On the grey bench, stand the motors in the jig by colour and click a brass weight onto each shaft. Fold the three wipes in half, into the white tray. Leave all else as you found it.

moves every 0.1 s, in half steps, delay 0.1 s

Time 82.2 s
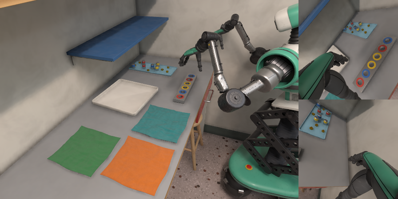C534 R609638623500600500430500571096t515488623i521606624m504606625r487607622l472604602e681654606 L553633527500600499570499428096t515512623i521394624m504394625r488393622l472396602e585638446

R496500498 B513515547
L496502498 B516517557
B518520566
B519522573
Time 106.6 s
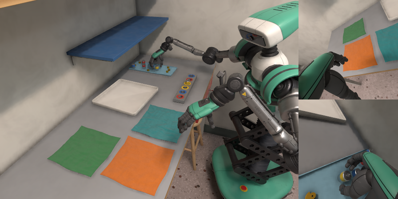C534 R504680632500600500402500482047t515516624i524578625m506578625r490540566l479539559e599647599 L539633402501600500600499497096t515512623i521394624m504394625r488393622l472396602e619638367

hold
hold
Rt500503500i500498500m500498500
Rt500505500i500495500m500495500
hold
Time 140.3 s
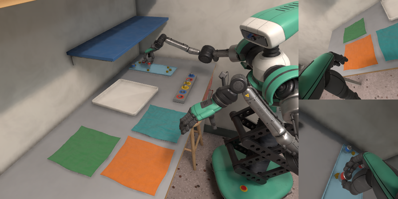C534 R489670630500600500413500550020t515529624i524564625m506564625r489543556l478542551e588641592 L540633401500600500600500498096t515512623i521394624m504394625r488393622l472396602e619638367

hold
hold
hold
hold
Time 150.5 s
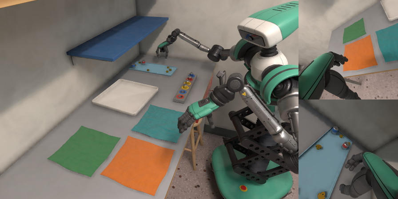C534 R515668655501600499411501545044t515517625i523576626m506577625r490540566l478539560e607644606 L539633402501600500600499498096t515512623i521394624m504394625r488393622l472396602e619638367

R485502543502510502500
R490502525
R493502512502502500500
hold
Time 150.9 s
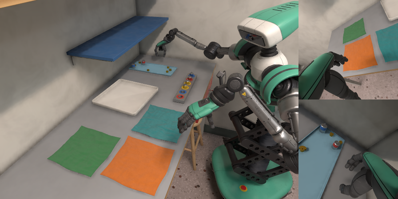C534 R512669661501600499413501549044t515517625i523576626m506577625r490540566l478539560e601640605 L539633402501600500600499498096t515512623i521394624m504394625r488393622l472396602e619638367

hold
hold
B500496503
B500486513
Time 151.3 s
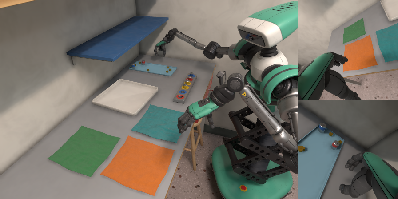C534 R512669661501600500413501549044t515517625i523576626m506577625r490540566l478539560e601639605 L539633402501600500600499498096t515512623i521394624m504394625r488393622l472396602e619638367

B501471526
B503458539
B504449546
B504446548
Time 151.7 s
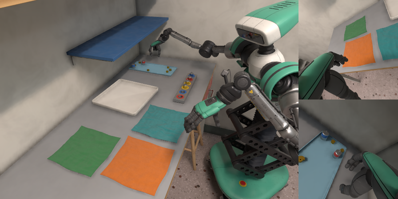C534 R495669661500600500409500541044t515517625i523576626m506577625r490540566l478539560e590640614 L547633405501600500600499507096t515512623i521394624m504394625r488393622l472396602e630638379

B503449545
B502459538
R502496496 B501472526
B500488512
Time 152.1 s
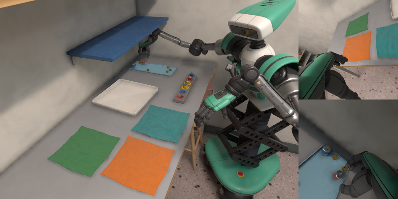C534 R477670661501600500405501530044t515517625i523576626m506577625r490540566l478539560e576640623 L556633412501600499598499518096t515512623i521394624m504394625r488393622l472396602e642638394

hold
hold
hold
hold
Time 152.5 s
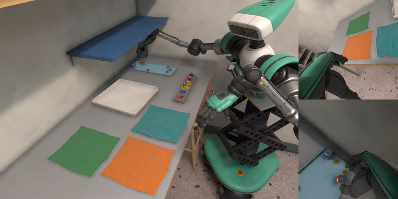C534 R476668659501600500405500530044t515517625i523576626m506577625r490540566l478539560e575640623 L557633411501600500598499519096t515512623i521394624m504394625r488393622l472396602e642638394

hold
hold
hold
hold
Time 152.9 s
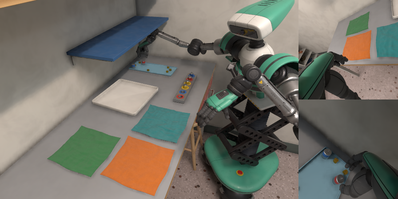C534 R476669660501600500405501530044t515517625i523576626m506577625r490540566l478539560e575640623 L557633411501600500598499518096t515512623i521394624m504394625r488393622l472396602e642638394

hold
hold
R502504502
R502510502
R502518502
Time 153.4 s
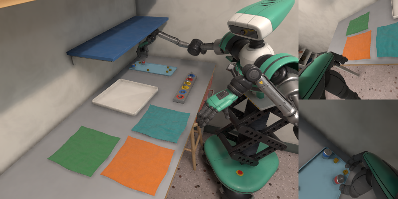C534 R477670660501600500405501530044t515517625i523576626m506577625r490540566l478539560e576640623 L557633411501600500598499519096t515512623i521394624m504394625r488393622l472396602e642638394

R502524502
R502530502
R502532500
R500530500
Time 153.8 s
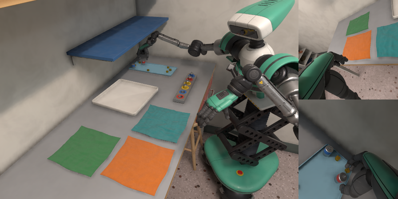C534 R477676660501600500405501530044t515517625i523576626m506577625r490540566l478539560e577642623 L557633411501600500598499519096t515512623i521394624m504394625r488393622l472396602e642638394

R500526500
R500520500
R500512500
R500506500
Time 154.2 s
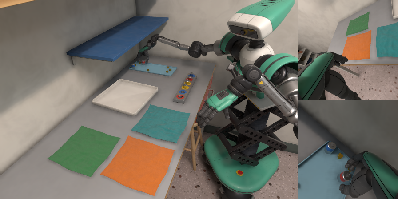C534 R477680660501600500405501530044t515517625i523576626m506577625r490540566l478539560e577644623 L557633411501600500598499519096t515512623i521394624m504394625r488393622l472396602e642638394

hold
hold
Rt500504500i501497500m500497500
Rt500506500i501494500m500495500
Ri500494500
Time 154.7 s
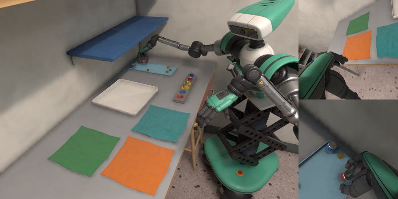C534 R477680660501600500405501530039t515520625i524574626m506574625r490540566l478539560e577644623 L557633411501600500598499519096t515512623i521394624m504394625r488393622l472396602e642638394

Rt500505500i500494500m500495500
Rt500505500i500494500m500495500
Rt500505500i500494500m500495500
Rt500505500i500494500m500495500
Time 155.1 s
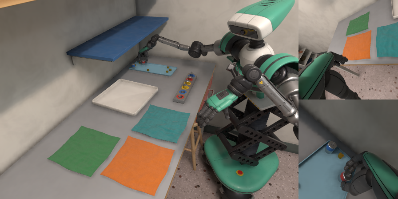C534 R477680660501600500405501530026t515526625i524566626m506568625r490540566l478539560e577644623 L557633411501600500598499519096t515512623i521394624m504394625r488393622l472396602e642638394

Rt500506500i500494500m500495500
Rt500501499i500499499m500495500
Rm500495500
Rt501510497i499494498m500497498r500500499l501500499
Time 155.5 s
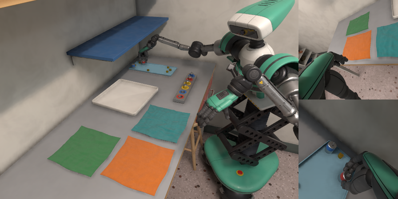C534 R477680660501600500405501530023t515526625i524564625m506563626r490540566l478539560e577644623 L557633411501600500598499519096t515512623i521394624m504394625r488393622l472396602e642638394

Rt502518495i499490498m500496497r500500497l501500497
Rt502519495m500496497
Rt502517496i498491498m500495498r500500497
Ri498490497m500494498r500500497l501501497
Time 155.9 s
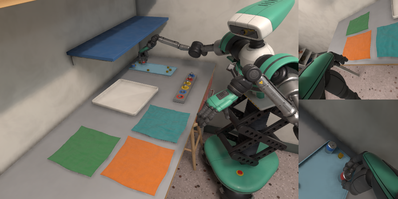C534 R477680660501600500405501530020t515529624i525563626m506564625r490540563l479539557e577644623 L557633411501600500598499519096t515512623i521394624m504394625r488393622l472396602e642638394

hold
Rt502517496i498489497r500500497
Rr500501497l500500498
R500494500t502518495m500493498l500500498
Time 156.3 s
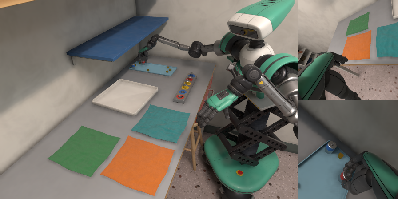C534 R477680660501600500405501530020t514529625i525563626m506564625r490540560l479540554e577644623 L557633411501600500598499519096t515512623i521394624m504394625r488393622l472396602e642638394

R500486500i497489496r500501497l500500498
R500472500t503518494i497488496m500493497l500501498
R502460500t503519494r500501498
R502458500m499492497l500501499
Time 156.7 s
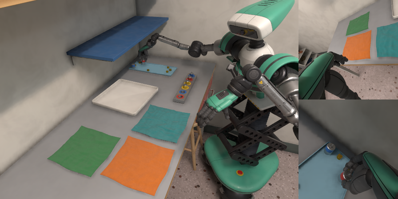C534 R477676660501600500405501530019t514529625i524563626m506564625r490541557l478541551e577642623 L557633411501600500598499519096t515512623i521394624m504394625r488393622l472396602e642638394

R500468500t503521494i498487496r500501499l500501499
R500482500t503521493r499501499
R500492500
Ri497486495
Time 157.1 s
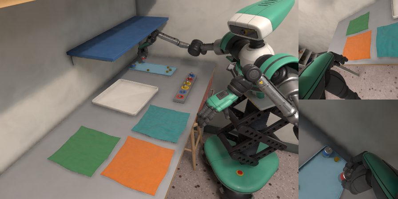C534 R477671660501600500405501530019t514529624i525563626m506563625r490542556l478542551e576641623 L557633411501600500598499519096t515512623i521394624m504394625r488393622l472396602e642638394

hold
hold
B500504497
B500514487
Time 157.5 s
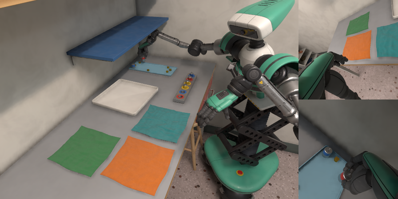C534 R477672661501600500405501530019t514529624i524563626m505563625r490542556l478542551e576641623 L556633412501600500598499518096t515512623i521394624m504394625r488393622l472396602e642638394

B500530473
B500544460
B501553453
B501555450
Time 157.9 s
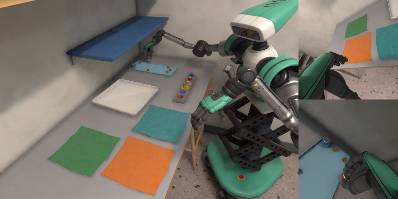C534 R494671662501600500408501539019t514529624i524563626m505563625r490542556l478542551e589641615 L549633406501600500600499509096t515512623i521394624m504394625r488393622l472396602e632638381

B501551453
B500541462
B500527475
B500512489
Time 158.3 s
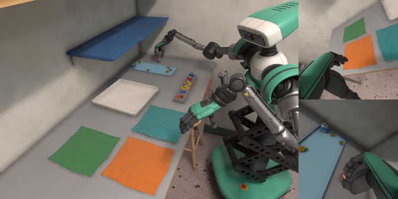C534 R513671661501600500413500549019t514529624i524563626m505563625r490542556l478542551e602641605 L539633401501600500600499498096t515512623i521394624m504394625r488393622l472396602e619638367

hold
hold
hold
hold
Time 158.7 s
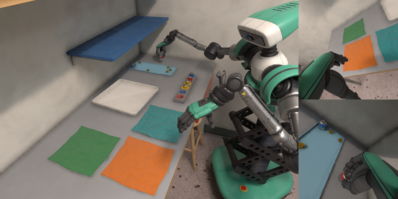C534 R514672662501600500413501550019t514529624i524563626m505563625r490542556l478542551e603641605 L539633402501600499600499497096t515512623i521394624m504394625r488393622l472396602e619638367

hold
hold
hold
hold
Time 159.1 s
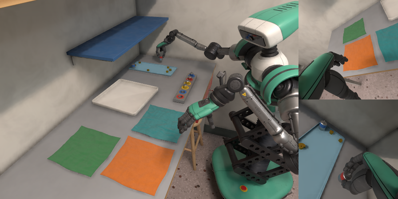C534 R513671662501600500413501550019t514529624i524563626m505563625r490542556l478542551e603641605 L539633402501600500600499497096t515512623i521394624m504394625r488393622l472396602e619638367

hold
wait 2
Re511490509
Re517484515
Re517480517
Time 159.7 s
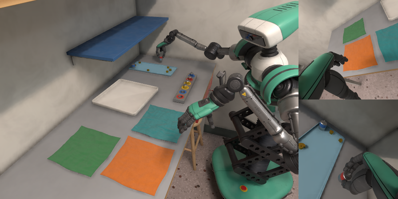C534 R513671662501600500413501549019t514529624i524563626m505563625r490542556l478542551e604639606 L539633402501600500600499497096t515512623i521394624m504394625r488393622l472396602e619638367

R502498500
Re509490507
hold
hold
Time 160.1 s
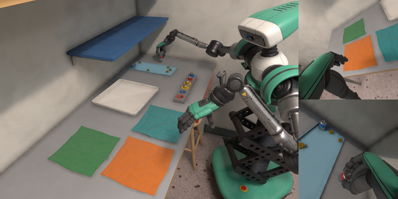C534 R513671662501600500413501549019t514529624i524563626m505563625r490542556l478542551e606637608 L539633402501600500600499497096t515512623i521394624m504394625r488393622l472396602e619638367

hold
R501498490500498500500
R504496476500496500500
R507494459500492500500
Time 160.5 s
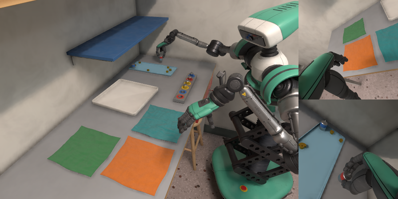C534 R514671660501600500413500548019t514529624i524563626m505563625r490542556l478542551e608638609 L539633402501600500600499497096t515512623i521394624m504394625r488393622l472396602e619638367

R510492443500488500500t503520494i498485495r500501500
R511490429498486500500
R513488419498484500500
R514486413498482500500
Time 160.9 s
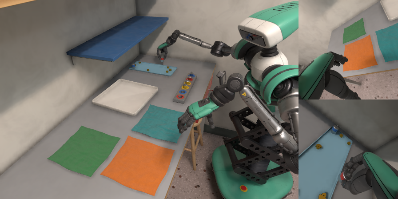C534 R516669647500600500409500541019t514529625i525563626m505563625r490543556l478542551e617641612 L539633402501600500600499497096t515512623i521394624m504394625r488393622l472396602e619638367

R516486409498482498500
R516486409498482498500
R514488409498480500500
R514488409498480500500
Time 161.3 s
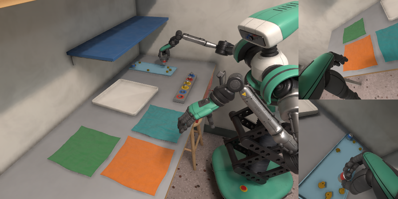C534 R520667629500600500404500529019t514529625i525563626m505563625r490543556l478542551e625640614 L539633402501600500600499497096t515512623i521394624m504394625r488393622l472396602e619638367

R516488409498482500500e525486508
R516488409498482500500e521484509
R516488411500482500500e514488505
R516488411500482500500t504520494i497484494
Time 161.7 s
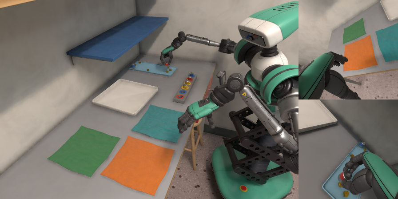C534 R523665611500600500401500516019t514529625i525563626m505563625r490543556l478542551e629637616 L539633402501600500600499497096t515512623i521394624m504394625r488393622l472396602e619638367

R516486411498482500500
R516492411498482498500
R514492411498482500500
R512496411498484500500
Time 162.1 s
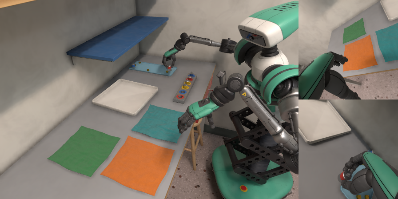C534 R527662593499600500400499504019t515529625i525562626m505563625r490543556l478542551e630638616 L539633402501600500600499497096t515512623i521394624m504394625r488393622l472396602e619638367

R514498411498484500500
R512498411498484500500
R512500411498484500500
R510500411498484502500
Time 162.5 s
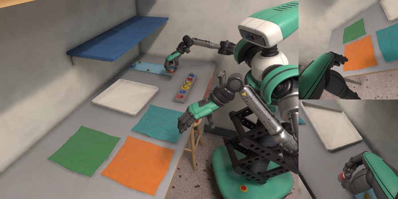C534 R529662575499600499400499493019t515529625i525562626m505563625r490543556l478542551e626642614 L539633402501600500600499497096t515512623i521394624m504394625r488393622l472396602e619638367

R510502411498484502500
R510502411496484502500
R512502409496484500500
R512502409498486500500m501494498
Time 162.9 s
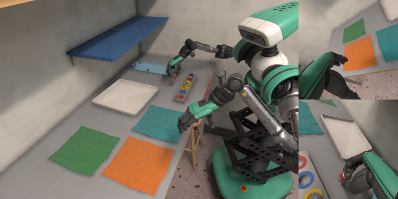C534 R532663557498600498402497482019t515529625i525562626m505563625r490543556l478542551e620647610 L539633402501600500600499497096t515512623i521394624m504394625r488393622l472396602e619638367

R512502411498486500500
R513504415498486500500
R517508419498488502500
R519516427498490502500
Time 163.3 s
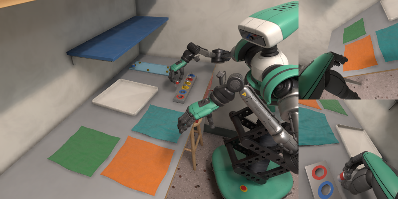C534 R535663539497600497404497473019t515529625i526562626m507563625r490543556l478542551e612653604 L539633402501600500600499497096t515512623i521394624m504394625r488393622l472396602e619638367

R520522437
R515528453500496500500
R512532469
R509530483
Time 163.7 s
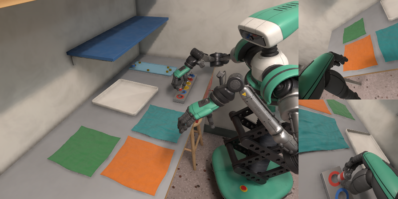C534 R538669529497600496405496470019t515529625i526562626m507563625r490543556l478542551e610657600 L539633401501600500600499497096t515512623i521394624m504394625r488393622l472396602e619638367

R505526492
R502518498
R500510500
R500504500
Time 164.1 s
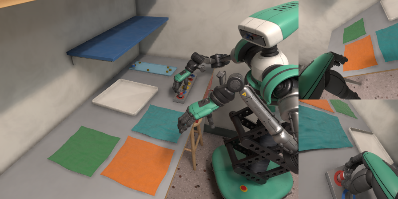C534 R539673528497600496405496470019t515529625i526562626m507563625r490543556l478542551e612659600 L539633402501600500600499497096t515512623i521394624m504394625r488393622l472396602e619638367

hold
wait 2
R500498500502500500500
hold
R498498500504500502500
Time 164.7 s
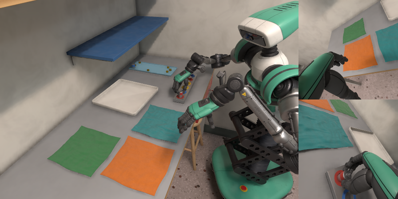C534 R539673528497600497405496470019t515529625i526562626m507563625r490543556l478542551e611659600 L539633402501600500600499497096t515512623i521394624m504394625r488393622l472396602e619638367

R498500500504500502500t505520494i496484494
hold
hold
hold
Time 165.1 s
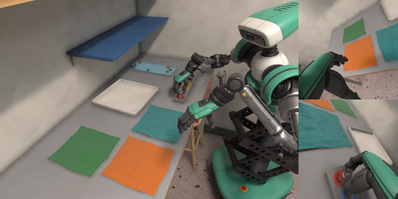C534 R538673528496600499405496470019t516528625i525562626m507563625r490543556l478542551e611659600 L539633402501600500600499497096t515512623i521394624m504394625r488393622l472396602e619638367

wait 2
R500500500
hold
R500502500
R502502500
